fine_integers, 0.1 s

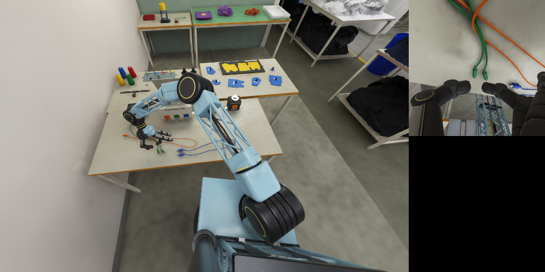R 433 604 64, -26 -26 -93, 55 -83 8, 20, tips 0 -24 158, 30 124 157, 0 20 159, -30 121 160. Base. Camera 9 210 931, 53 5 -85, 9 -100 0
43254,60429,6435,28030,8162,-4909,2048,0,-2409,15752,3034,12406,15711,0,1969,15914,-3034,12120,16008,0,0,0

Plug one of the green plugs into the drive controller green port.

43354,60572,2199,28039,8206,-4875,2213,0,-2348,15834,3034,12425,15706,0,2169,15994,-3034,12436,15642,15,0,-3
